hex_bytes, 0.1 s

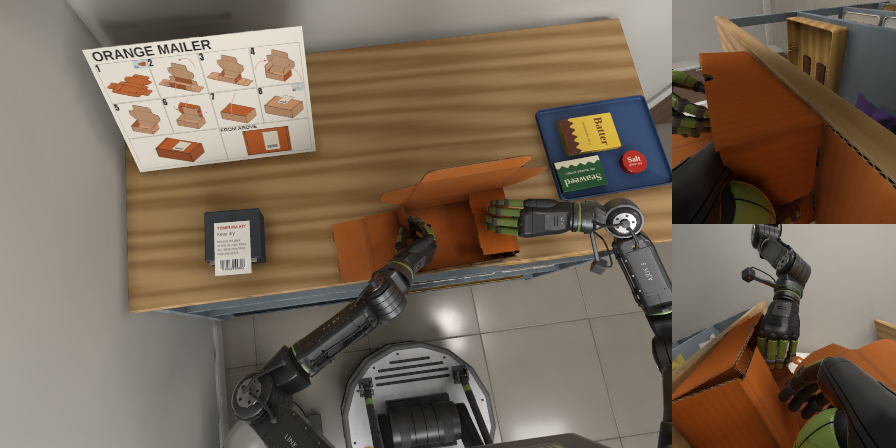R 366 950 249, -49 79 37, -87 -40 -29, 54, tips 16 12 124, 20 82 125, 4 79 125, -13 78 122, -28 81 110. L 168 993 235, -17 55 82, -98 -13 -12, 0, tips 16 -40 123, 22 -53 126, 4 -50 123, -12 -51 119, -27 -47 109. Base. Camera 1026, 1 97 24, 100 -1 0

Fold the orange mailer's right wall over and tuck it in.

80C7ED8278C67DB7CBDEE8158BD7C07F97977EC7FD7CE7F88008008008008008008008007FB800800800FFF800800800800800800800800800800800800800800800800800800
